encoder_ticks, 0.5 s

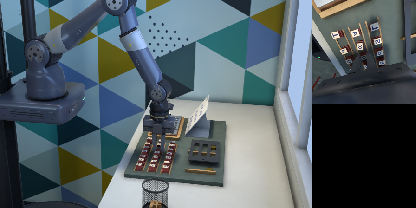R joints 8 61 88 1 31 -99, 506 -63 37, 0 1 -100, 100 0 0, 16. Torso joints 531. Base. Camera 736 -1555 785, -15 92 -36, 99 17 2
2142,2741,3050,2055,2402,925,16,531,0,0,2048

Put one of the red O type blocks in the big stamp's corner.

2075,2656,3062,2054,2476,993,12,531,0,0,2048
